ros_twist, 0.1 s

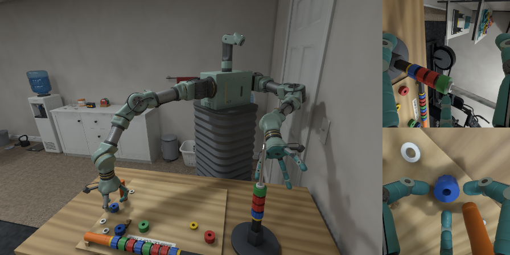R 172 -756 44, 0 -1 -100, -87 49 0, 53, tips 0 -35 135, 30 17 135, -29 17 135. L 630 -238 273, 71 -50 -50, 64 16 75, 142, tips 0 82 147, 71 -41 147, -71 -41 147. Base. Camera 968 -763 671, -82 44 -35, 48 87 -4

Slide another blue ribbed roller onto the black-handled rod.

right_twist: {linear: {x: -0.001, y: 0.000, z: -0.036}, angular: {x: 0.00, y: 0.00, z: 0.00}}
right_gripper: {position: 0.053}
right_thumb: {thumb_x: 0.000, thumb_y: 0.000, thumb_z: 0.000}
right_index: {index_x: 0.000, index_y: 0.000, index_z: 0.000}
right_middle: {middle_x: 0.000, middle_y: 0.000, middle_z: 0.000}
left_twist: {linear: {x: 0.000, y: 0.000, z: 0.000}, angular: {x: 0.00, y: 0.00, z: 0.00}}
left_gripper: {position: 0.142}
left_thumb: {thumb_x: 0.000, thumb_y: 0.000, thumb_z: 0.000}
left_index: {index_x: 0.000, index_y: 0.000, index_z: 0.000}
left_middle: {middle_x: 0.000, middle_y: 0.000, middle_z: 0.000}
cmd_vel: {linear: {x: 0.000, y: 0.000}, angular: {z: 0.00}}
